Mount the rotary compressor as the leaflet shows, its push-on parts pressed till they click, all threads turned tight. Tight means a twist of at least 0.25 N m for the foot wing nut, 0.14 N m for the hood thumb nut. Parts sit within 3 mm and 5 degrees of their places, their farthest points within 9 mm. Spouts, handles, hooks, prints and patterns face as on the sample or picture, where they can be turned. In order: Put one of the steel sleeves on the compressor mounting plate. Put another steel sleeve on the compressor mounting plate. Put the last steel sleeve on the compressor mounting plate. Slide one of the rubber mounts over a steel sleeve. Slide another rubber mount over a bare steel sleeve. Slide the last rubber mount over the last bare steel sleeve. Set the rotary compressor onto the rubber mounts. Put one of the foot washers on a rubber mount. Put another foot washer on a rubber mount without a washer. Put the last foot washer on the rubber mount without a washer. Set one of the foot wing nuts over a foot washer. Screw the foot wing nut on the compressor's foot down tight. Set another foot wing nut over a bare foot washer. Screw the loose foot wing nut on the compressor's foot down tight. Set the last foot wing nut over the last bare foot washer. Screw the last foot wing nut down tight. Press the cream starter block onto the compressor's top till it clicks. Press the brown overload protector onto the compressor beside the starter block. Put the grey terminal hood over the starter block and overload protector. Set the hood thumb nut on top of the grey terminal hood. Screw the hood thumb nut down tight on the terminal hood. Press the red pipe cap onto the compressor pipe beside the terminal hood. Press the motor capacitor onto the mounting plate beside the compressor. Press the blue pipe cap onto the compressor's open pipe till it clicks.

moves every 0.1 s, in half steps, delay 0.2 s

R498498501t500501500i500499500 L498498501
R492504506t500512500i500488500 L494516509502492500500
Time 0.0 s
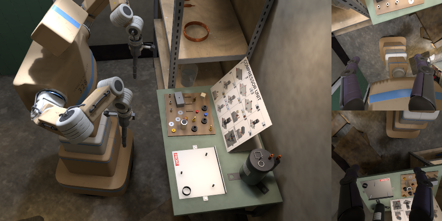C557 R468784406500600500510500600126t500426646i500574647e434704365 L476769490500600500491500400126t500575646i500426647e450692540

R484516513e502496507 L487544517503478503500
R479542519t500510499i500490499e510502509 L480570528505464505500
R476570523t500507499i500490499 L475588535505456505500
R473590524500498500500t500506500i500489500 L472598538507452504500
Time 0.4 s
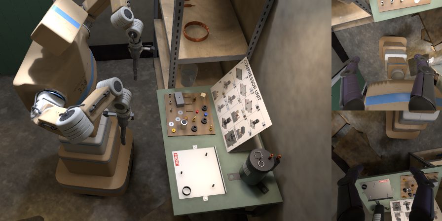C557 R466789408500600500510500600107t500438646i500561647e435704365 L474778493497600502505502400126t500575646i500426647e455696542

R473596524t500505500i500488500 L470598538507452504500
R471596524t500506500i500488500 L467596539508452502500
R472594522t500507500i500488500 L465594541506452501500
R472594522t500508500i500488500 L462594542506452501500e533560517
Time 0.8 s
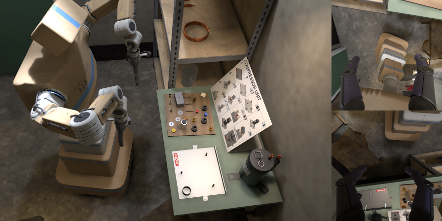C557 R461809413500600500509500600085t500446646i500547647e445714368 L468799500493600506539508408126t500575646i500426647e465708547

R472594522t500508500i500488500 L462594542506452500500e530562512
R473594524t500508500i500488500 L460592543504452499500e526564513
R474594522t500508500i500488500 L458588543502454499500e523568516
R474592520500498498500t500509500i500488500 L454586544503456497500
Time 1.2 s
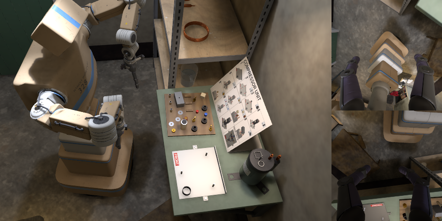C557 R455830417500600500509500600061t500456646i500533647e455729374 L460820509491599507568512428126t500575646i500426647e471721550

R477584519t500512500i500495500 L451582545501456496500
R479576517t500512500i500495500 L449582547499456496500
R480568515t500512500 L444582548499456496500
R485554511t500504499i500492498 L442580549498458493500e498600541
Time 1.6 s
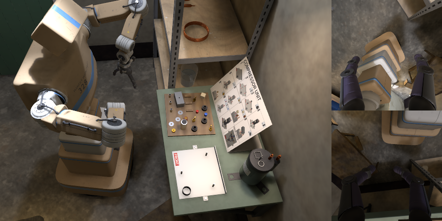C557 R450851422500600500508500600035t500471646i500523647e460746381 L449841520491599505590510458126t500575646i500426647e475738554

R487542509t500517494i500473489 L440576549498458493500e484612554
R492526506t500506499i500492498e498532501 L440574549498458493500e467618566
R495510503t500517495i500481492 L438574548498458491500e450618574
R498500500500500500500t500495503i500515505 L434574547498458491500e432610580
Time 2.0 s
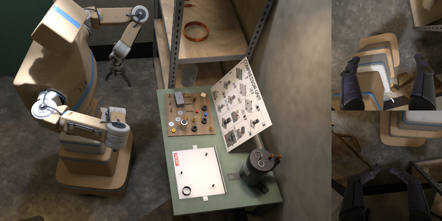C557 R448859424500600500508500600005t500484643i500506641e460755383 L438855529494600501598507484126t500575646i500426647e472761565

Ri500516505 L433570545498458491500e410596584
L431570544501456490500e399580588
L429572544502454490500
L432568538506454491500e388542577
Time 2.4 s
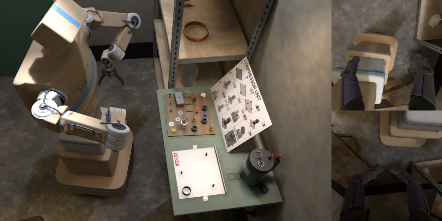C557 R448859424500600500508500600022t500480646i500518646e460756383 L424872539499600500599501515126t500575646i500426647e455782582

L439560536509456490500e406530552
L442560535509456490500e433532520
L444566535511452488500e446546494
L442572533512446486500e435558481
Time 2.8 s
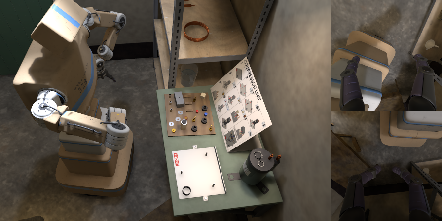C557 R448859424500600500508500600025t500479646i500521646e460756383 L408888550505599509586491550126t500575646i500426647e435791593

L438576534510442486500e418558481
L439576536508438485500
L443578539505434487500
L448576540502432490500
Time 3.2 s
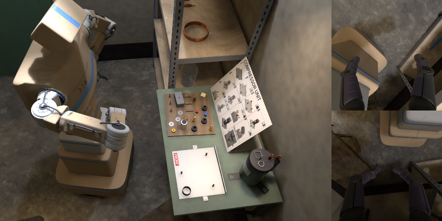C557 R448859424500600500508500600025t500479646i500521646e460756383 L397902557507598519561480577126t500575646i500426647e419802589

L454568542499432496500
L459562547494432500500
L468556545491436504500
L474550545490440508500
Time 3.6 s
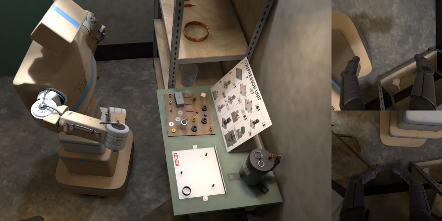C557 R448859424500600500508500600025t500479646i500521646e460756383 L386920568499598521509480597126t500575646i500426647e405805588

L480538536489448510500
L487526528490462508500
L492512515495480505500
hold
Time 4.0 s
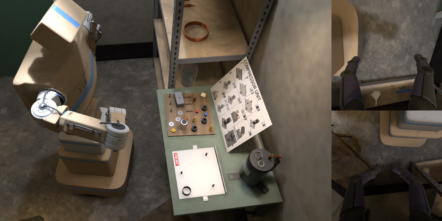C557 R448859424500600500508500600025t500479646i500521646e460756383 L382928575488599512477486596126t500575646i500426647e401806587

hold
hold
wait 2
R496496499 L500496498
hold
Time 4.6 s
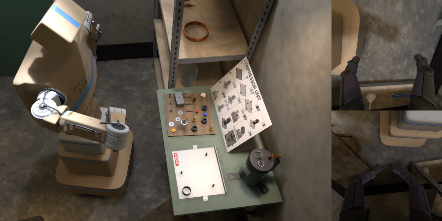C557 R448859424500600500508500600025t500479646i500521646e460756383 L382928575488599511476486596126t500575646i500426647e401806587

hold
L499498498
R499492498e497502489 L499494498
R499482498e492504483 L499482498e492484500
R499470498e488498481 L500468500e485468502
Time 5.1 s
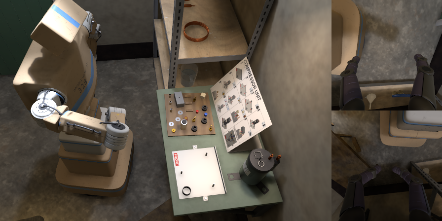C557 R448858424500600500508500600025t500479646i500521646e460756382 L382927575488599511476486596126t500575646i500426647e401805587

R499458498e488488482 L500458500e483458504
R499448498e487480484 L500448500e483450508
R496448499e491476487 L498446500e485450509
R498454500e492474492 L498454500e489454503
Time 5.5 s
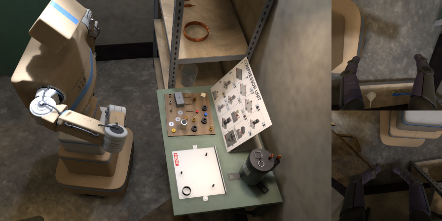C557 R448852424500600500508500600025t500479646i500521646e458754379 L382920575487599511476486596126t500575646i500426647e397797589

R498456500e491474494 L498456500e490458499
R499458498e491472494 L498456500e490456499
R499460498e493472494 L498458500e490458499
R499458498e493472494 L500458498e492458500
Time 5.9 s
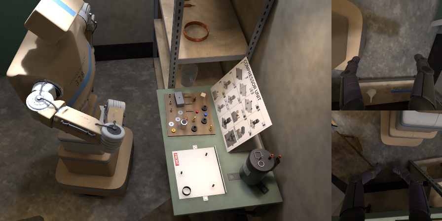C557 R448842424500600500508500600025t500479646i500521646e456748377 L382910575488599511476486596126t500575646i500426647e395787589

R498458500e493474494 L499458498e492458500
R498460500e493474496 L498460500e492460498
R498456500e493472496 L498456500e492458500
R498456500e493474496 L498456500e490456499
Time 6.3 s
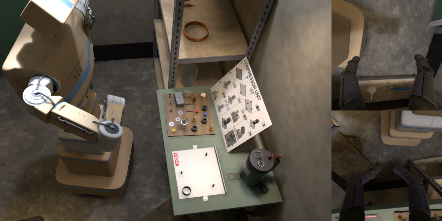C557 R448833424500600500508500600025t500479646i500521646e455742376 L382902575487599511476486596126t500575646i500426647e393778589

R496458499e491476496 L498456500e490458498
R497466497e489482495 L499464498e490464491
R499476498e487490495 L499474498e489472487
R499490498e490504498 Le492488492
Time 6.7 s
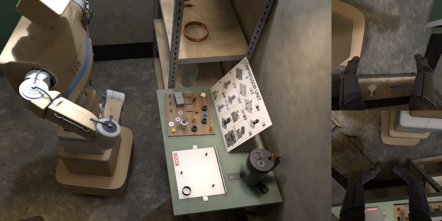C557 R448825424500600500508500600025t500479646i500521646e453737375 L382893575488599511476486596126t500575646i500426647e391770588

hold
hold
hold
hold
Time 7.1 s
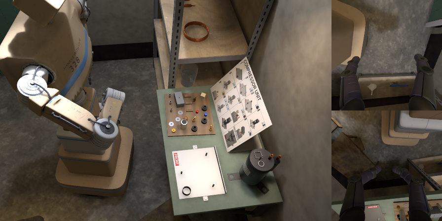C557 R448823423500600500508500600025t500479646i500521646e451738375 L382891575488599511476486596126t500575646i500426647e390768587

B501500501
B505500506
B512501514
B521502523
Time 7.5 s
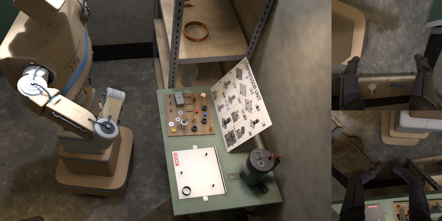C557 R449823424500600500507500600025t500479646i500521646e453738375 L382891575488599511476486596126t500575646i500426647e390768587

B528503532
B535504540
R500498500 B541505547
B545506552
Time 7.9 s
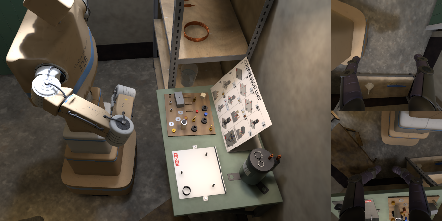C557 R467823431500600500497500600025t500479646i500521646e473738381 L385891574487599510466486593126t500575646i500426647e391768587

B548506555
B549506557
B549506557
B547506554
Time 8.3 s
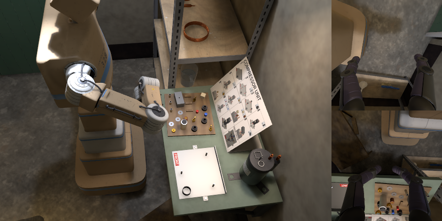C557 R491823443500600500482500598025t500479646i500521646e506738397 L388891573485599508453486587126t500575646i500426647e393768586

B544505550
B539504545
B533504538
B526503530
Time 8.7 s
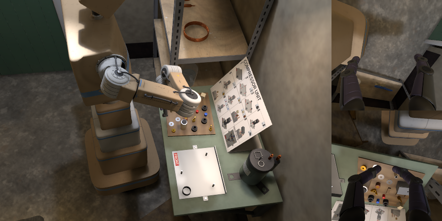C557 R515823461500600500466500594025t500479646i500521646e535738416 L393891572484599505439486578126t500575646i500426647e395768586

B518502520
B510501511
hold
hold
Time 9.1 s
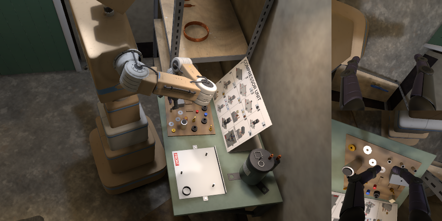C557 R522823468500600500461500592025t500479646i500521646e547738426 L394891573484599504435486575126t500575646i500426647e395768587

hold
hold
hold
hold
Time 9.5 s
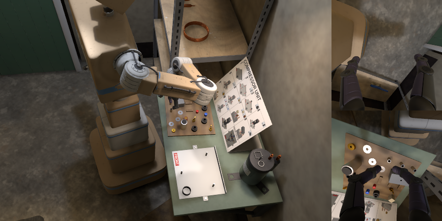C557 R522823468500600500462500592025t500479646i500521646e547738426 L394891573484599504435486575126t500575646i500426647e395768587

hold
hold
R496516493e500500500
R494534490500502500500e498504500
R494536490e498506500
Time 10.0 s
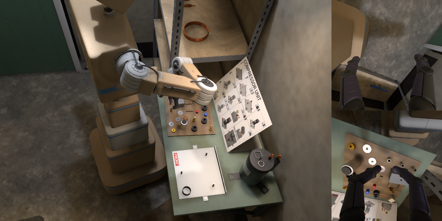C557 R522824468500600500462500592025t500479646i500521646e547738426 L394891573484599504435486575126t500575646i500426647e395768587

R494528490e500500502
R496516493e502498500
Re502496499
R499498498
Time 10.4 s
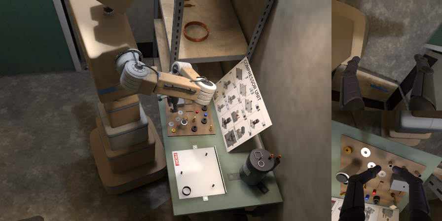C557 R521830466500600499462501593025t500479646i500521646e547738427 L394891573484599504435486575126t500575646i500426647e395768587

hold
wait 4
R500504508
R500512516
R498520514
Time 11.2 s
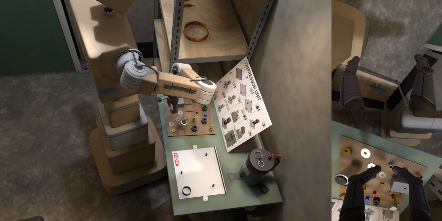C557 R521831466500600500462500593025t500479646i500521646e547738427 L394891573484599504435486575126t500575646i500426647e395768587

R500524508
R500522502
R499516498502500500500
hold
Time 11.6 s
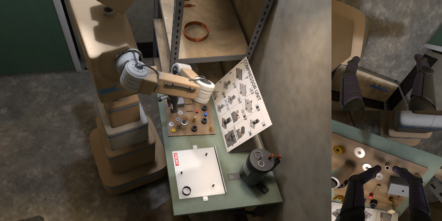C557 R521836469500600499462501593025t500479646i500521646e545742429 L394891573484599504435486575126t500575646i500426647e395768587

hold
hold
Rt500504500i500496500
hold
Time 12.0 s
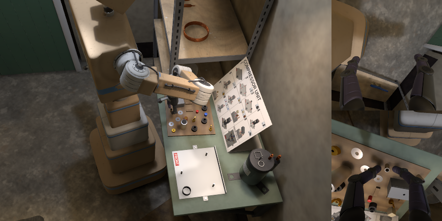C557 R521837469500600500462500593025t500479646i500521646e545742428 L394891573484599504435486575126t500575646i500426647e395768587

Rt500504500i500496500
Rt500504500i500496500
Rt500504500i500496500
Rt500504500i500496500
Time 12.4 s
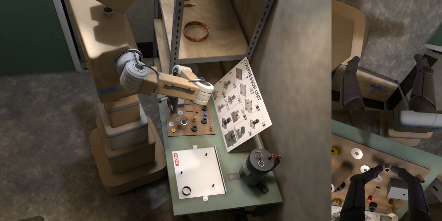C557 R521837469500600500462500593016t500484646i500516646e545742428 L394891573484599504435486575126t500575646i500426647e395768587

Rt500504500i500496500
Rt500504500i500496500
Rt500501500i500498500
Rt500503498i500493497
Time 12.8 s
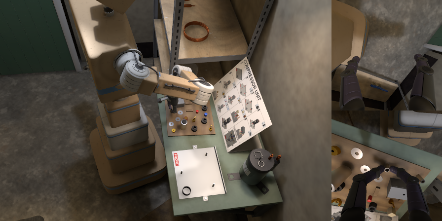C557 R521837469500600500462500593009t500488646i500513647e545742428 L394891573484599504435486575126t500575646i500426647e395768587

R499500498t500507497i500488495
Rt500508496i500487494
R499492498t500508497
R499480498t500508497
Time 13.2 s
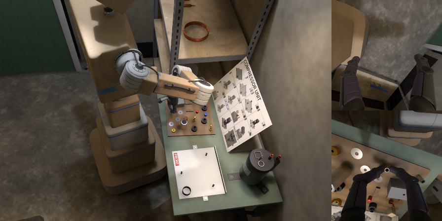C557 R521837469500600500462500593007t500489646i500512646e545742428 L394891573484599504435486575126t500575646i500426647e395768587

R501470496i500488495
R506462493
R520452480
R540442458e520446454
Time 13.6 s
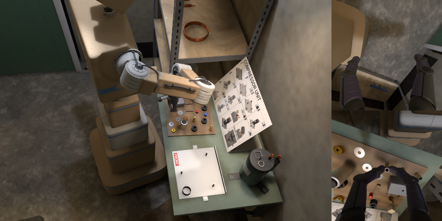C557 R522831468500600500462500593007t500489646i500512646e546739428 L394891573484599504435486575126t500575646i500426647e395768587

R557444440e521428433
R566452426500502498500e512430414
R570468419e498448402
R569484415500500500500e485470399
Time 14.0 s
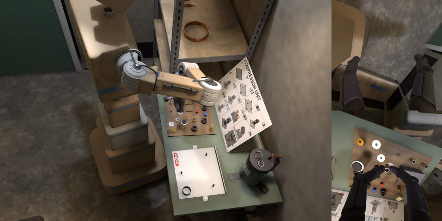C557 R534820456501600501463500593007t500489646i500512646e550726414 L394891573484599504435486575126t500575646i500426647e395768587

R566500410e473490402
R559516406498500500500
R550528401
R542534401
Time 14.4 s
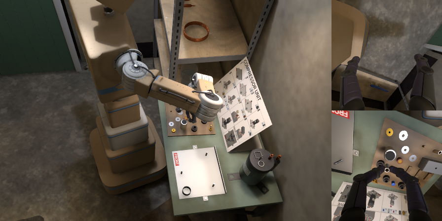C557 R547821439500600501463500593007t500489646i500512646e545722393 L394891572484599505435486575126t500575646i500426647e395768587

R535530402
R534524399498500500500
R534512408
R535500420500500500500
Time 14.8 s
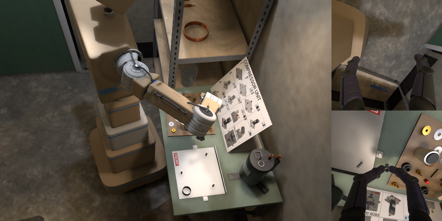C557 R555828418500600500463500593007t500489646i500512646e537723380 L394891572484599505435486575126t500575646i500426647e395768587

R530492438
R526490453
R518490470
hold
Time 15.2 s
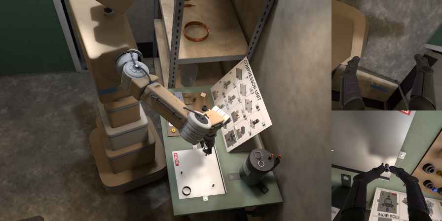C557 R563827402500600500463500593007t500489646i500512646e533722375 L394891572484599505435486575126t500575646i500426647e395768587

R500496498
hold
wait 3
R497496503
hold
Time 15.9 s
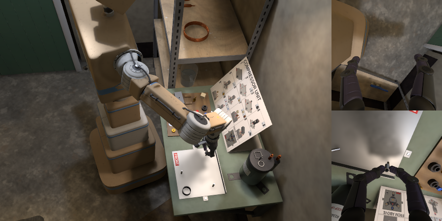C557 R563827402500600500463500593007t500489646i500512646e533722374 L394891572484599505435486575126t500575646i500426647e395768587

hold
hold
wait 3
R501500502
R505502505
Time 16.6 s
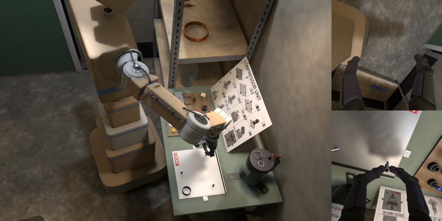C557 R563827402500600500463500593007t500489646i500512646e533721374 L394891572484599505435486575126t500575646i500426647e395768587

R504502507
R504502507e510498511
R503504505
R501504502
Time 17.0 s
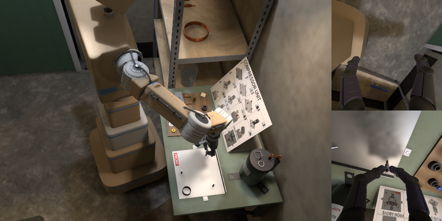C557 R565828403500600500463500593007t500489646i500512646e535722376 L394891572484599505435486575126t500575646i500426647e395768587

R498506501
R498504500
hold
hold
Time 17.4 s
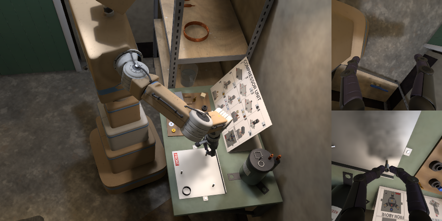C557 R565830404500600500463500593007t500489646i500512646e535722377 L394891572484599505435486575126t500575646i500426647e395768587

hold
R498508501
R498520501
R498526500
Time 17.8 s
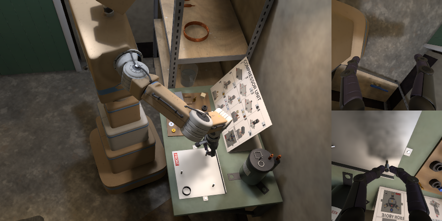C557 R565830404500600500463500593007t500489646i500512646e536723377 L394891572484599505435486575126t500575646i500426647e395768587

R498526500
R498524501
R498520500
hold
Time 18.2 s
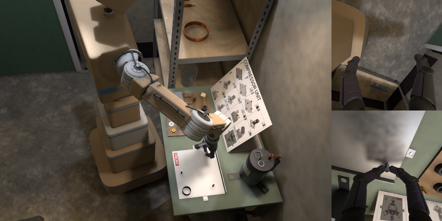C557 R565837404500600500463500593007t500489646i500512646e537726380 L394891572484599505435486575126t500575646i500426647e395768587

R498500500
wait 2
Rt500504498i500494498
R498494501t500499500i500499500
Rt500498500i500502500
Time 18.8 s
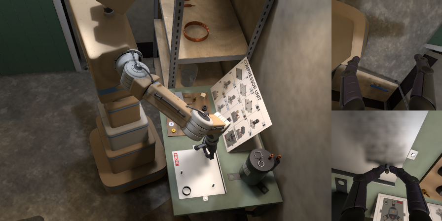C557 R565838404500600500463500593007t500489646i500512646e537727380 L394891572484599505435486575126t500575646i500426647e395768587

R498492500t500496500i500504500
R498480500t500492500i500508500
R498466501
R492454515
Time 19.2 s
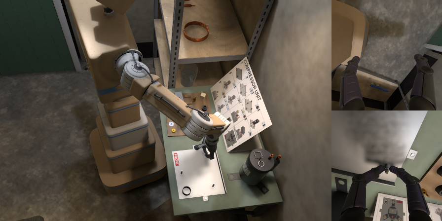C557 R565837404500600500463500593014t500485646i500515646e536726379 L394891572484599505435486575126t500575646i500426647e395768587

R482450529
R468456554
R455466577e516490519
R448474590e526496536
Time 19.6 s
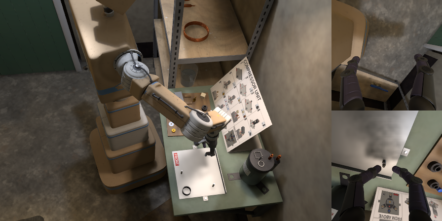C557 R563828408500600500463500593025t500479646i500521647e536722377 L394891572484599505435486575126t500575646i500426647e395768587

R446478591e531500547
R446482589500498500500
R446484591
R446486591
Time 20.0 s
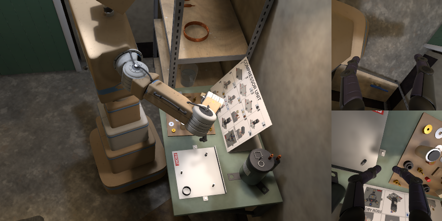C557 R551823429501600499463501593026t500479646i500521647e542722386 L394891572484599505435486575126t500575646i500426647e395768587

R446490589
R446496589
R446502589500500500500e521520602
R444510589e515518609
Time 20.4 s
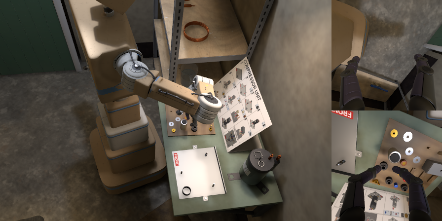C557 R541821446501600500462501593026t500479646i500521647e548725403 L394891573484599505435486575126t500575646i500426647e395768587

R447516586e505524602
R450520582
R454524575
R458524566502498500500
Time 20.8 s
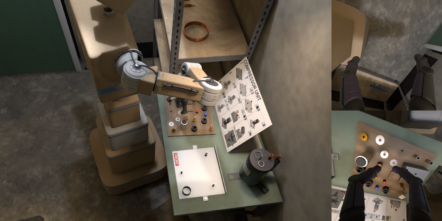C557 R529825467501600499462501593026t500479646i500521647e549731426 L394891573484599504435486575126t500575646i500426647e395768587

R465522555
R473518543502500500500
R480514530
R486508515502500500500
